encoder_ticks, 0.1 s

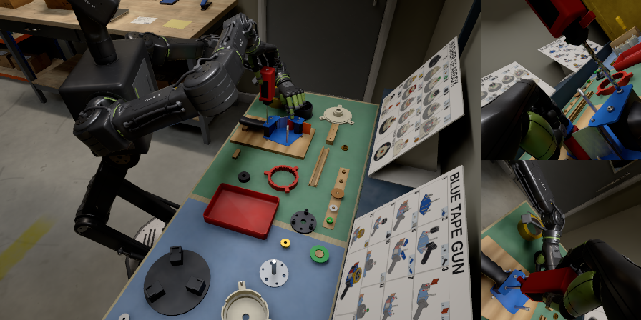R joints 113 12 -94 95 87 -58 16, 470 98 266, 26 -12 -96, 39 92 -1, 35, tips 22 21 124, 20 72 126, 3 71 125, -13 71 121, -27 86 110. L joints 64 42 -78 67 -21 51 84, 571 117 80, 16 -64 -76, -18 73 -65, 0, tips 21 -44 80, 17 -47 124, 6 -43 75, -10 -40 66, -22 -39 60. Torso joints 436. Base. Camera 403 -824 799, -3 71 -70, 100 -3 -7
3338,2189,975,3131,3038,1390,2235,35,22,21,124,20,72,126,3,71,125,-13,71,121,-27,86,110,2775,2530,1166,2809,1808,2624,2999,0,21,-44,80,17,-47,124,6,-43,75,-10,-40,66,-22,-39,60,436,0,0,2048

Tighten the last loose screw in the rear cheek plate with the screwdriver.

3330,2202,985,3128,3071,1407,2155,19,31,66,103,20,46,117,4,58,120,-12,66,119,-28,87,110,2770,2529,1163,2804,1804,2623,2994,0,21,-44,80,19,-36,119,6,-43,75,-10,-40,67,-22,-39,60,437,0,0,2048
